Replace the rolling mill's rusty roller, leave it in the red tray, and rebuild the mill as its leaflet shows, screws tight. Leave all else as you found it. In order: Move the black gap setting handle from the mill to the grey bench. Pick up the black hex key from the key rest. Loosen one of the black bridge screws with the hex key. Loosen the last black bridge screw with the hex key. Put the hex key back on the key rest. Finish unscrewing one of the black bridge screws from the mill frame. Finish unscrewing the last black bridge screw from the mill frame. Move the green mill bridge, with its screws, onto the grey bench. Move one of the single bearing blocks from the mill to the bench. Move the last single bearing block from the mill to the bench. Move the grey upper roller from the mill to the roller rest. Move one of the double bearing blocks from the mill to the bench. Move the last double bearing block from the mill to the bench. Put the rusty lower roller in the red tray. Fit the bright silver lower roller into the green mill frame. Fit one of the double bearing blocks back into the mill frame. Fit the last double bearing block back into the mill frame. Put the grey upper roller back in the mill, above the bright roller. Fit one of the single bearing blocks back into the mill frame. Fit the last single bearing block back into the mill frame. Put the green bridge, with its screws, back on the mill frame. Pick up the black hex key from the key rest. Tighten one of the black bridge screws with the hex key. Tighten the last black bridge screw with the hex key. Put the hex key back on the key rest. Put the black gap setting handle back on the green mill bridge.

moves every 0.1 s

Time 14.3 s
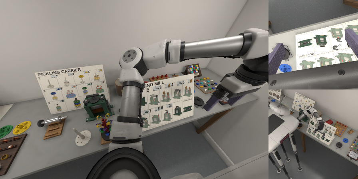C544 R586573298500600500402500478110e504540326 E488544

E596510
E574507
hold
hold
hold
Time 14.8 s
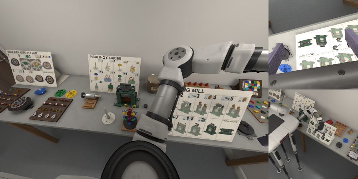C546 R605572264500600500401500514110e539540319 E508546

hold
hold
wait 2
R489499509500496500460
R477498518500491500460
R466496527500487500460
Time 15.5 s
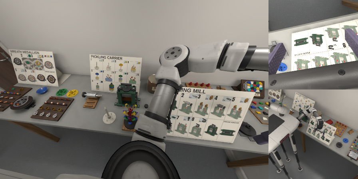C546 R602572266500600500401500511110e534540321 E509546

R461496531500485500460
R458496533500484500460
R457496534500483500461
R457496534500483501500
R457496534500484501500
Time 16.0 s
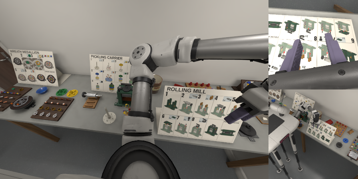C546 R579570284500600500402500479039e506542328 E509546

R457497534500484501500
R457498535500483501500e437496491
R457499534500483500500e436496486
R456499534501484500500e442502485
R457500534500484501500e444499479
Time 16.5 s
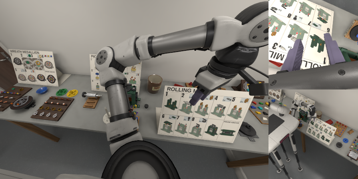C546 R557569302501600500413500451040e475543325 E509546

R458500534500483501500e447499476
R457499533500483501500e451496471
R457500534500484500500e455497469
R457501534500484500500e461502472
R458503534501484501500e466500472
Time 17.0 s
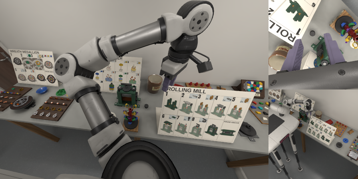C546 R536569318501600499429500430040e450543310 E509546

R458505534501483501500e469496469
R458507533500483500500e473500473
R458510533500483500500
R459513534500484500500
R459515533500484500500e484510485
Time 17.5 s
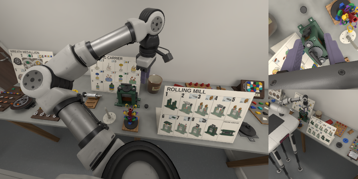C546 R511574338501600499456499410040e436546297 E509546

R459515532501484501500e487496479
R460515532501484501500e490494481
R462514531501484500500e492500488
R468512526500487500500
R476509519500490500500
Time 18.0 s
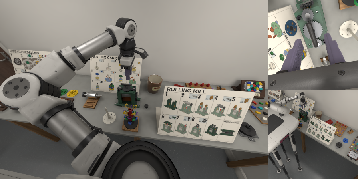C546 R491581354501600499483499401040e431546290 E509546

R487505510
hold
R500500501501500501500
hold
R501502500
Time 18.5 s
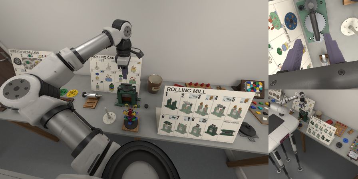C546 R487583356500600500488500401040e430547290 E509546

R501512499
R500524498
R500535497
R500539498
R500535499
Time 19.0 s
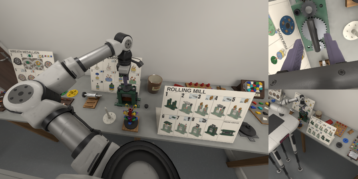C546 R488596355500600500487500401040e428553289 E509546

R500526500
R500514500
hold
hold
R500500500500500500460
hold
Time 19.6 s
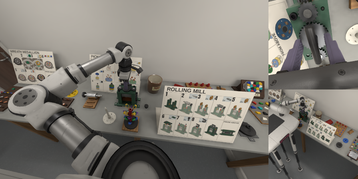C546 R488603355500600500488500401040e427557289 E509546

hold
hold
hold
hold
hold
hold
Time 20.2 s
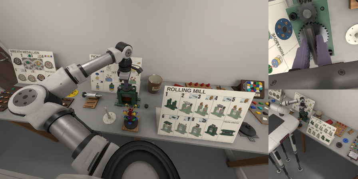C546 R488603355500600500488500401013e427557290 E509546

R500488500
R502477500501499500500
R512470501501497500500
R522471503500493500500
R531481504500488500500
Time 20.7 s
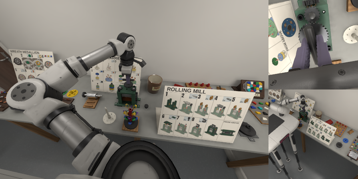C546 R492592356500600500493500400013e430550292 E509546

R535492504500484500500
R540499504500482500500
R544503505500482500500
R543511506500482500500
R539518505500482499500
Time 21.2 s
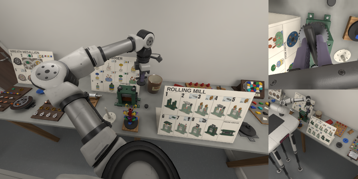C546 R513593358499600500524500403013e442544304 E509546

R532526504501482499500e515515522
R526532503501481499500e512523522
R522539503500481500500e510521518
R519542503500482500500
R517545502500482500500
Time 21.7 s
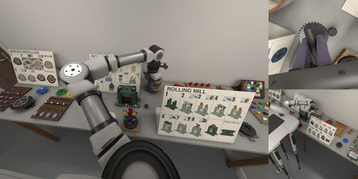C546 R527611360499600500555501417013e450552314 E509546

R516543502500483499500
R513536502500486499500
R510526501501489500500
R506514500
R502504500500498500500
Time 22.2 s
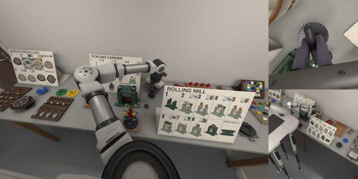C546 R533628361499600501573501431013e454558319 E509546

hold
hold
R500507500
R500514499
R500516499
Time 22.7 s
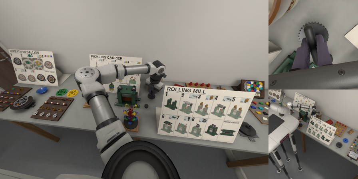C546 R533631361499600500573501432013e454560320 E509546

R500513499
R500511500
R500509500
R500505500
hold
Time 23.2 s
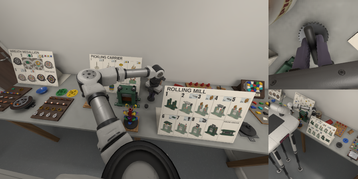C546 R533636361499600500573501432013e454562320 E509546

hold
R500501500
R500503500
hold
hold
R500502500499500500527
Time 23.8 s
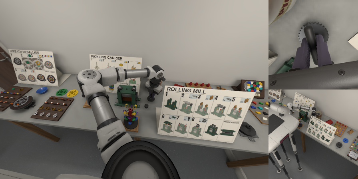C546 R533637361499600500573501432013e454563320 E509546

hold
hold
hold
hold
hold
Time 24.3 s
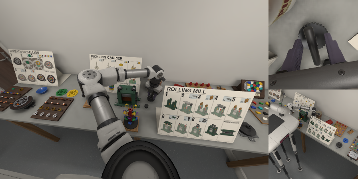C546 R533637361499600499573500432040e454563320 E509546

R500496500
R500487500
R500478500
R500472500
R500472500
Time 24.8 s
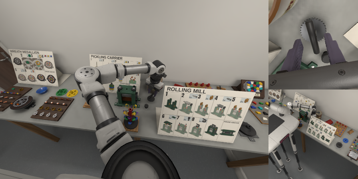C546 R533628361500600500573500432040e454559319 E509546

R500477500
R500485500
R500494500
hold
R500500500
hold
B500499500
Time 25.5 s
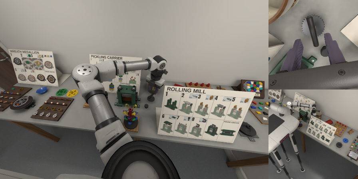C546 R533622361499600499573500432040e454556319 E509546

B501496500
B502490500
B503485500
B503479500
B504475500
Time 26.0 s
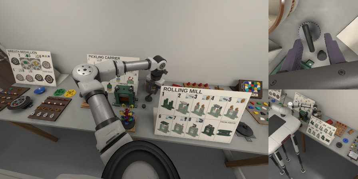C546 R533622361500600499573500432040e454556318 E509546

B505471500
B506467500
B507464500
B507461500
B508459500
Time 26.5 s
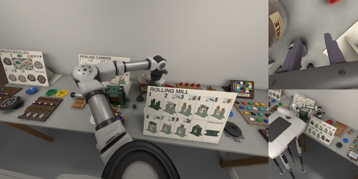C546 R533622361499600499573500432040e456556319 E509546

B508457500
B508456499
B508456499
B508456500
B508457500
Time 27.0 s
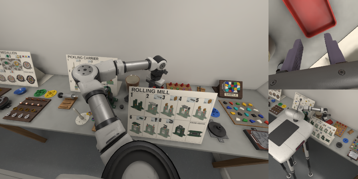C546 R533622361499600499573500432040e454556319 E509546

B507459500
B507461500
B507464500
B506468500
B505472500
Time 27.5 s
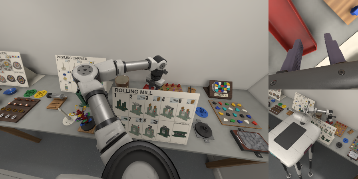C546 R533622361499600499573500432040e454556318 E509546

B504475500
B504480500
B503485500
B502490500
hold
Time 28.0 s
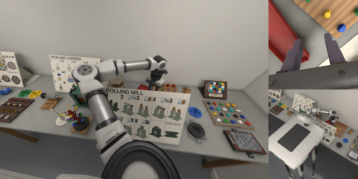C546 R533622361499600499573500432040e454556318 E509546

hold
hold
hold
hold
R505498501500505500478
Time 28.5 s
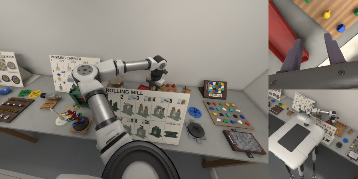C546 R533622361499600499573500432040e454556319 E509546

R509495502500510500500
R513493503500515500500
R515492503500517500500
R516492503500519500500
R517491504500519500500
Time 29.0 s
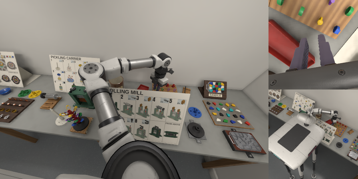C546 R540619362499600499552500415018e459556322 E509546

R517491504500519500500
R517491504500519500500
R517491503500519500500
R517491503500519500500
R516492503500519500500
